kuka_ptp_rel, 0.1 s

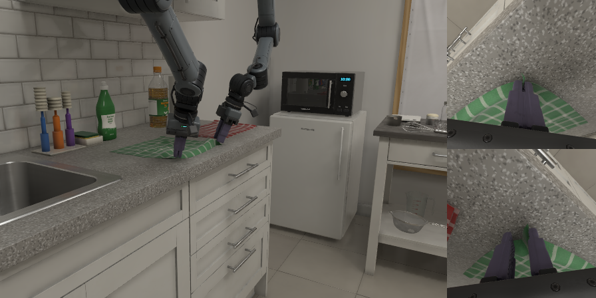R joints 8 35 -104 98 38 -52 22, 131 -93 938, 35 14 -93, -70 69 -16, 23. L joints -8 46 -79 102 23 -40 12, 144 164 938, 33 -17 -93, 77 62 16, 2. Torso joints 772. Base. Camera -479 1092 1220, 43 -87 -24, -89 -45 1

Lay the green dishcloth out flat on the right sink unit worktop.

R: GRIP(24.3)
L: GRIP(24.0)
